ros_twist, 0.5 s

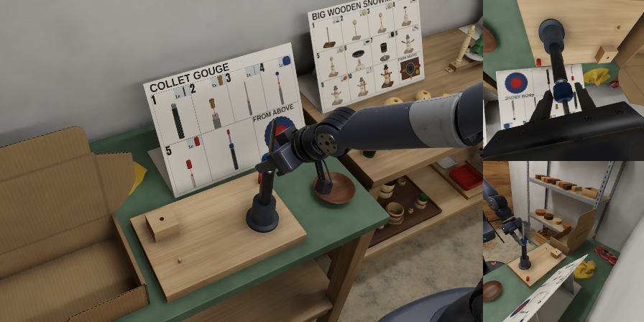R 512 217 236, 56 26 -79, -42 91 0, 45. Camera -105 562 959, 63 -29 -72, -37 -93 4

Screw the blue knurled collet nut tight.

twist: {linear: {x: 0.000, y: 0.003, z: 0.002}, angular: {x: 0.02, y: 0.00, z: 0.69}}
gripper: {position: 0.045}
